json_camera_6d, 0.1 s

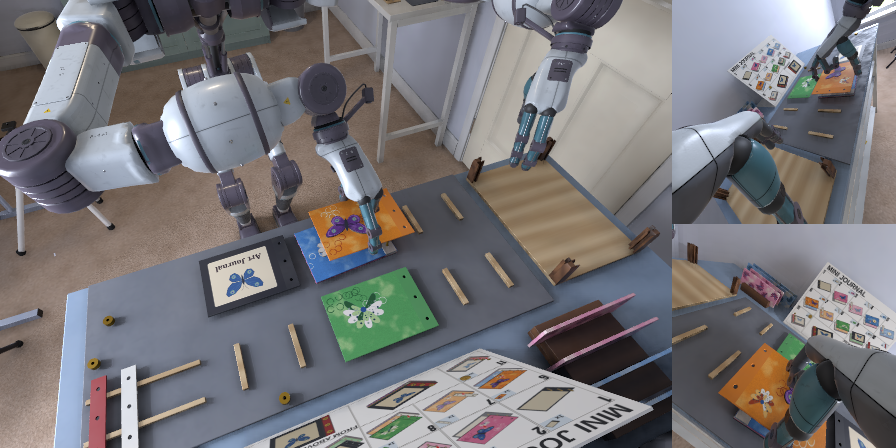R 47 -20 740, 3 60 80, 45 71 -55, 79, tips 19 -2 154, 30 52 80, 7 142 153. L 390 -181 760, 3 60 80, 34 -76 56, 119, tips 22 14 152, 30 -130 154, 6 -130 154. Base. Camera 1449, -3 -60 -80
{"right": {"position": [0.047, -0.020, 0.740], "rotation": [0.895, -0.370, 0.249, 0.445, 0.707, -0.549], "gripper": 0.079, "thumb": [0.019, -0.002, 0.154], "index": [0.030, 0.052, 0.080], "middle": [0.007, 0.142, 0.153]}, "left": {"position": [0.390, -0.181, 0.760], "rotation": [-0.941, -0.256, 0.222, 0.338, -0.758, 0.558], "gripper": 0.119, "thumb": [0.022, 0.014, 0.152], "index": [0.030, -0.130, 0.154], "middle": [0.006, -0.130, 0.154]}, "base": [0.000, 0.000, 0.000]}

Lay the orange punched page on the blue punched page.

{"right": {"position": [0.009, -0.005, 0.730], "rotation": [0.887, -0.382, 0.259, 0.461, 0.701, -0.545], "gripper": 0.064, "thumb": [0.018, 0.016, 0.156], "index": [0.030, 0.052, 0.080], "middle": [0.007, 0.126, 0.156]}, "left": {"position": [0.390, -0.181, 0.760], "rotation": [-0.941, -0.256, 0.222, 0.338, -0.758, 0.557], "gripper": 0.119, "thumb": [0.022, 0.014, 0.152], "index": [0.030, -0.130, 0.154], "middle": [0.006, -0.130, 0.154]}, "base": [0.000, 0.000, 0.000]}
